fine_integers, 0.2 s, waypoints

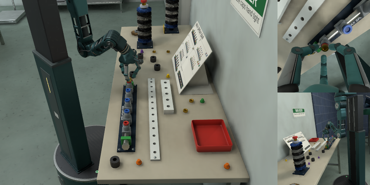R 167 -284 121, 0 0 -100, -91 41 0, 33, tips 0 -25 153, 22 12 152, -22 13 152. Base. Camera -594 -1270 895, 52 63 -58, 75 -66 -3
16683,-28445,12109,17035,-26396,48,3336,0,-2457,15279,2162,1248,15250,-2200,1270,15218,0,0,0

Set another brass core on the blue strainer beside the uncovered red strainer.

19143,-29518,14202,17104,-26356,26,3445,0,-2439,15275,2119,1293,15252,-2158,1315,15220,-17,0,1
